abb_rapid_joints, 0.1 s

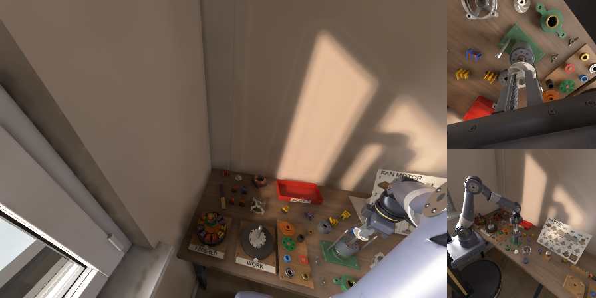R joints 32 27 90 0 62 -96, 424 -225 210, 1 0 -100, -90 44 -1, 15. Torso joints 523. Base. Camera 24 179 764, 77 24 -59, 30 -95 0
MoveAbsJ [31.9,27.5,89.9,0.3,62.0,-96.1], vmax, fine, tool0;
g_MoveTo 14.9;
Set_torso [522.7];
Set_base [0.0,0.0,0.0];

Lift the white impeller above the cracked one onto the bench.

MoveAbsJ [30.5,28.7,87.6,0.3,63.3,-94.8], vmax, fine, tool0;
g_MoveTo 0.0;
Set_base [0.1,0.1,0.0];
